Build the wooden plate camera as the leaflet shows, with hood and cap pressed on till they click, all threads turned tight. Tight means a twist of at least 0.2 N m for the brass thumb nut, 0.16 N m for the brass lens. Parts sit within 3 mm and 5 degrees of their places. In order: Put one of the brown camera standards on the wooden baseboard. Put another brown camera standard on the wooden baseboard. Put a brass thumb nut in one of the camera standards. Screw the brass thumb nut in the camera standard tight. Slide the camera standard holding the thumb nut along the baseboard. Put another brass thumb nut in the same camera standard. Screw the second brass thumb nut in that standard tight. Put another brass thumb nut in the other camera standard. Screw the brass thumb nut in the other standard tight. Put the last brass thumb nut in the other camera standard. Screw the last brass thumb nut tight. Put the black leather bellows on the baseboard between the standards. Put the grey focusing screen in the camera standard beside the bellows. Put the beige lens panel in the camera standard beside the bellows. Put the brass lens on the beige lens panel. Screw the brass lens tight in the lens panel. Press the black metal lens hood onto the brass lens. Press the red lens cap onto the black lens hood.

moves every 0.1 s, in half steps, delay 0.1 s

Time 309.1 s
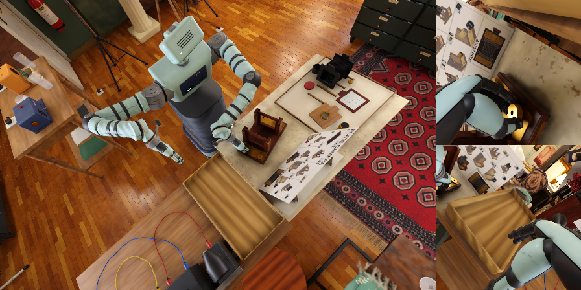C563 R406695328500600500577500436081t513490603i518589604m503590605e317661363 L482748355521595522426501568016t512474604i521445605m504447604e500688418

Lt505471486i497516494m502511495
Lt505473488i498515495m502510495
Lt504474489m501510495
Lt503475490i497514496
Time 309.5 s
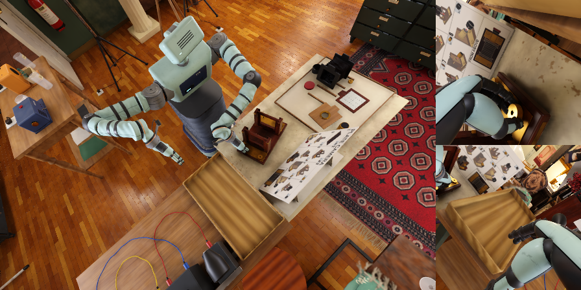C563 R406695328500600500577500436081t513490603i518589604m503590605e317661363 L482748355521595522426500568016t513475604i521445605m505447605e500688418

Lt503476490i497513496m500509496
L497500500500502500500t503477491
L499500502500508500500
L499500502502516501500t504475490i498514496m500510496
L498500503502522501500t503474489
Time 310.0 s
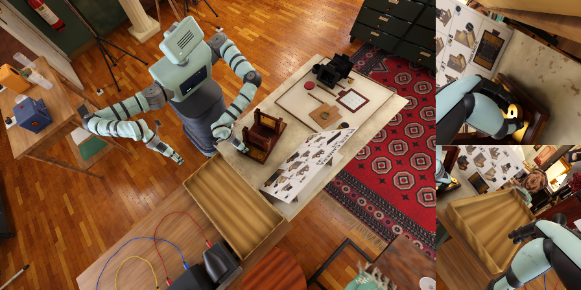C563 R406695328500600500577500436081t513490603i518589604m503590605e317661363 L482748355522595522428501569017t513475604i520445605m505447605e501688419

L496500502500526500500
L496502502500528500500i497515495m500510495
L496502502502528501500
L498500503502528501500
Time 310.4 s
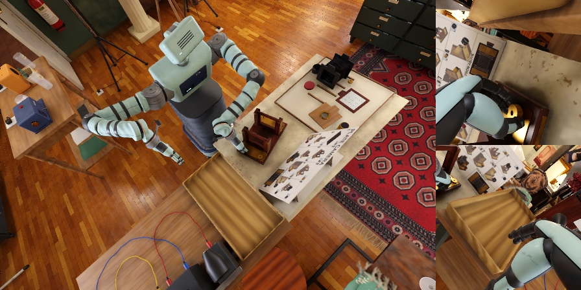C563 R406695328500600500577500436081t513490603i518589604m503590605e317661363 L482748355526595517443501582016t514475604i520445606m504447605e505689421

L498500503500528500500t501473489i499516495m501511495
L498500503500528500500t500472487i499517494m501512494
L498500503502524501500
L499500502502514501500
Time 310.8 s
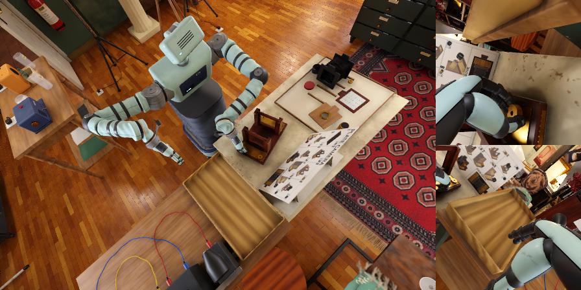C563 R406695328500600500577500436081t513490603i518589604m503590605e317661363 L482748355529595512460500592016t516474604i520445605m505446605e509690425

Lt497473488i497516494
hold
hold
L500498503500500500500
hold
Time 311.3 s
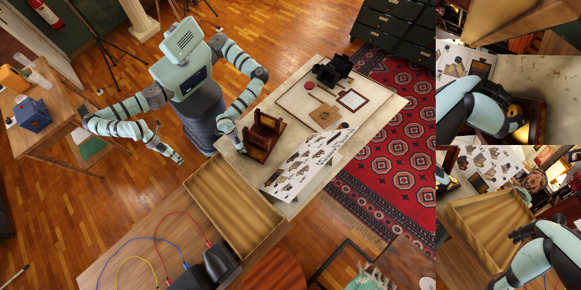C563 R406695328500600500577500436081t513490603i518589604m503590605e317661363 L482748355529595512463500593016t517474604i519445605m505446605e510690425

Lt495473488
hold
L500496503500500500500
hold
Lt494473488
hold
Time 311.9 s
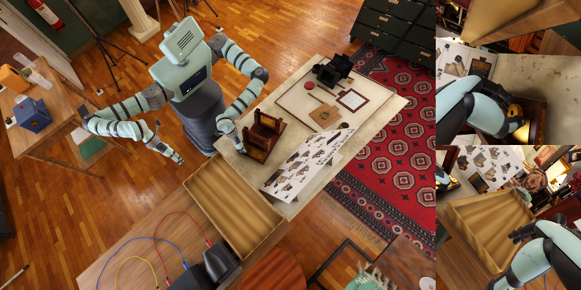C563 R406695328500600500577500436081t513490603i518589604m503590605e317661363 L482748355529595513462499592016t516474604i519445605m505446605e510690425

Lt496481493i499511497m500509497
Lt499494498i500503499m500503499
Lt500501500i500499500m500499500
Lt500501500i499499500
Lt499502500i499499500m500498500
Lt499502500i500498500m500498500
Lt499505500i500495500m500495500
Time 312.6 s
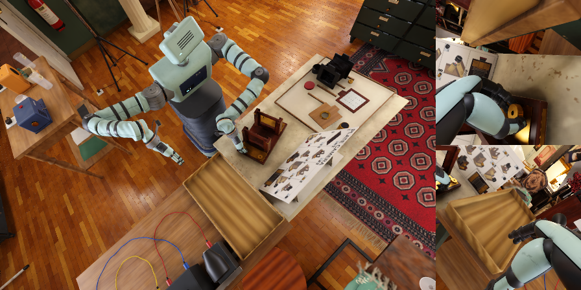C563 R406695328500600500577500436081t513490603i518589604m503590605e317661363 L482748355529595513462499592020t517477604i519443606m505445605e510690425

Lt498505500m500495500
Lt497504500i501499500m500497500
hold
hold
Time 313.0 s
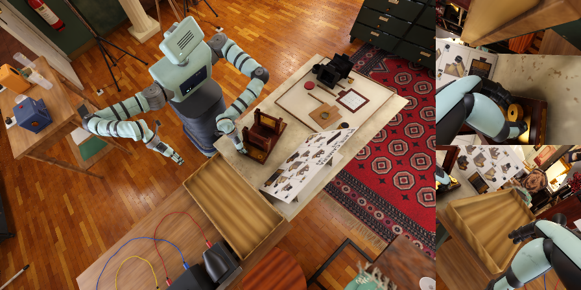C563 R406695328500600500577500436081t513490603i518589604m503590605e317661363 L482748355529595512462499593030t515482604i519438606m505439605e510690425

hold
L493474500500502500500
L485446496500500500500
L487422498
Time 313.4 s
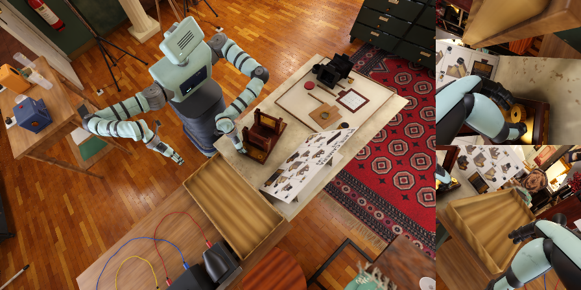C563 R406695328500600500577500436081t513490603i518589604m503590605e317661363 L481746354529595512463499593030t513482604i520439606m505439605e510689425

L490406500500498500500
L496394502
L499392502
L499394502
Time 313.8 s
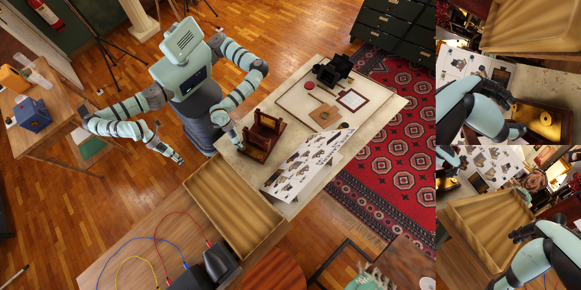C563 R406695328500600500577500436081t513490603i518589604m503590605e317661363 L479724354529595512462500592030t513482604i520439606m505439605e509677425

L500400503
L500418503
L499440504
L500466503
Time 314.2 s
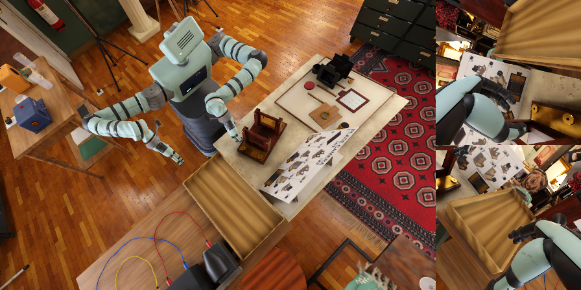C563 R406695328500600500577500436081t513490603i518589604m503590605e317661363 L479706354529595513462499592030t513482604i520439606m505439605e508665426

hold
hold
hold
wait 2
B501506500
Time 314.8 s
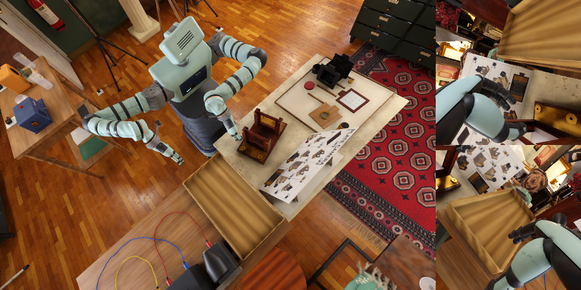C563 R406695328500600500577500436081t513490603i518589604m503590605e317661363 L479702353529595513461499592030t513482604i520439606m505439605e507663426

B504516500
B507527500
B509538500
B511547499
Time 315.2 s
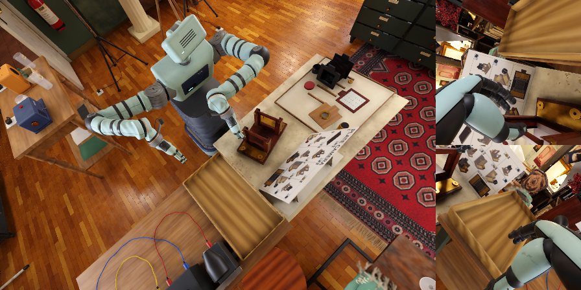C563 R411695331500600500577500436081t513490603i518589604m503590605e324661366 L484702356529595513462499592030t513482604i520439606m505439605e514663430

B513554499
B514559500
B515561500
B515562499
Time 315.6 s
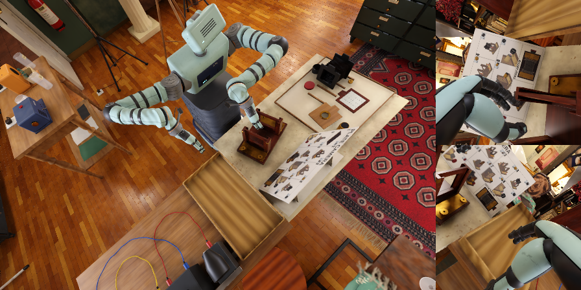C563 R430695340500600500577500436081t513490603i518589604m503590605e345661377 L503702366529595513462499592030t513482604i520439606m505439605e534663440

B514562500
B514558500
B513552500
B510545500
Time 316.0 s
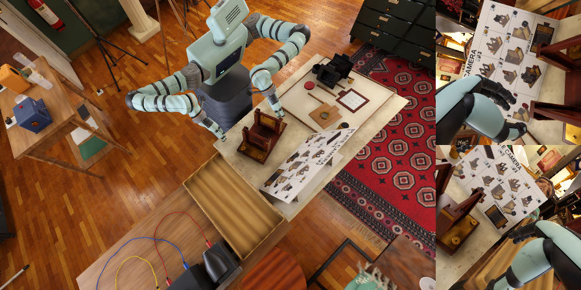C563 R458694355500600500577500436081t513490603i518589604m503590605e369661390 L531702380529595513462499592030t513482604i520439606m505439605e559663452

B508536500
B506525500
L494496501 B504514500
hold
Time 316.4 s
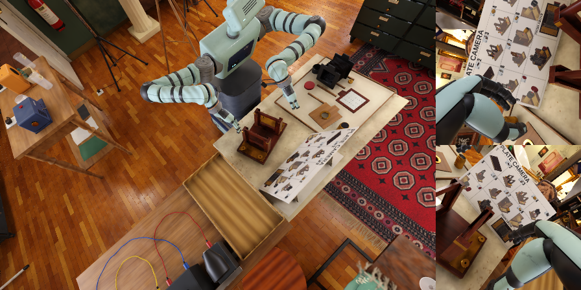C563 R472694362500600500577500436081t513490603i518589604m503590605e383661398 L545702387529595512462499592030t513482604i520439606m505439605e573663460

hold
hold
hold
hold
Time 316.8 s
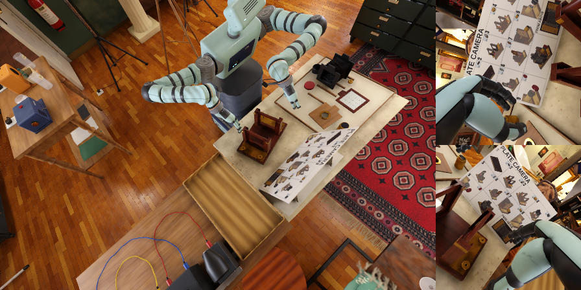C563 R473695362500600500577500436081t513490603i518589604m503590605e385661398 L546702388529595513462499592030t513482604i520439606m505439605e574663460

Lt499500500
Lt499502501i499496501m500503499
Lt499510502i498487502m499514490
Lt500520501i496478500m499521476
